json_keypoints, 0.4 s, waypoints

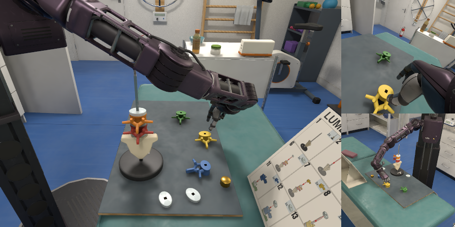R 468 -347 82, -24 20 -95, 65 76 0, 27, tips 13 12 105, 12 66 105, 5 37 62, -8 33 55, -18 33 50. Base. Camera -80 -731 525, 57 63 -53, 75 -67 2
{"arm": {"points": [496.5, -371.3, 196.4, 452.6, -365.2, 82.4, 483.2, -329.5, 82.3], "thumb": [12.7, 11.8, 104.6], "index": [12.3, 65.9, 105.4], "middle": [5.5, 36.8, 62.4], "ring": [-8.2, 33.4, 55.3], "little": [-18.3, 33.0, 49.6]}, "base": [0.0, 0.0, 0.000]}

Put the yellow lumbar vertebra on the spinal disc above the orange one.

{"arm": {"points": [488.1, -365.9, 151.2, 444.4, -360.0, 37.1, 474.9, -324.3, 36.9], "thumb": [12.4, 11.2, 104.7], "index": [12.3, 65.7, 105.4], "middle": [5.5, 36.8, 62.5], "ring": [-8.3, 34.1, 54.5], "little": [-17.9, 33.0, 48.7]}}
